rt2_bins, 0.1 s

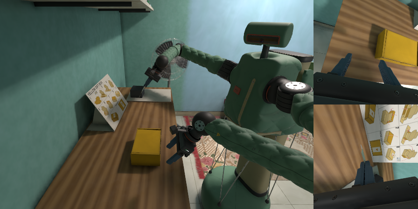R 651 -401 232, 52 -22 -83, 76 -32 56, 0. L 714 265 170, 49 -32 -81, -33 -93 17, 70. Base. Camera 939 815 689, -26 -86 -44, -96 29 0

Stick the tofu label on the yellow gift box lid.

0 131 146 127 128 126 129 255 128 128 128 128 128 128 92 128 128 128
